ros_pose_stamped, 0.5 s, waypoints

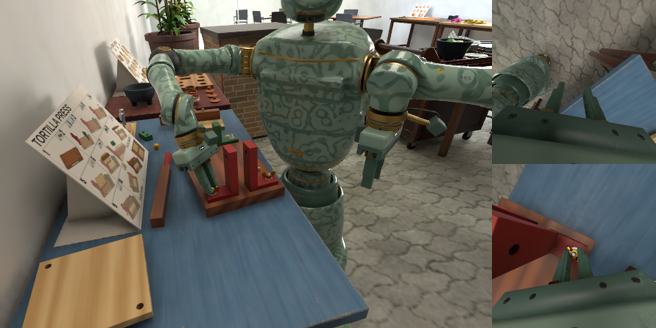R 572 -44 66, -3 34 -94, 100 9 0, 14. L 443 304 143, 0 0 -100, 99 -11 0, 36. Base. Camera 1004 378 483, -70 -50 -51, -57 82 -3
right_pose: {position: {x: 0.5722, y: -0.0442, z: 0.0655}, orientation: {x: -0.666, y: -0.726, z: -0.118, w: 0.128}}
right_gripper: {position: 0.0140}
left_pose: {position: {x: 0.4425, y: 0.3042, z: 0.1428}, orientation: {x: -0.743, y: -0.669, z: 0.000, w: 0.000}}
left_gripper: {position: 0.0359}
base: {forward: 0.0000, left: 0.0000, turn_left: 0.000}

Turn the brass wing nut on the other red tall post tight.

right_pose: {position: {x: 0.5719, y: -0.0446, z: 0.0659}, orientation: {x: -0.686, y: -0.707, z: -0.120, w: 0.126}}
right_gripper: {position: 0.0000}
left_pose: {position: {x: 0.4426, y: 0.3039, z: 0.1429}, orientation: {x: -0.743, y: -0.669, z: 0.000, w: 0.001}}
base: {forward: -0.0001, left: 0.0000, turn_left: 0.000}
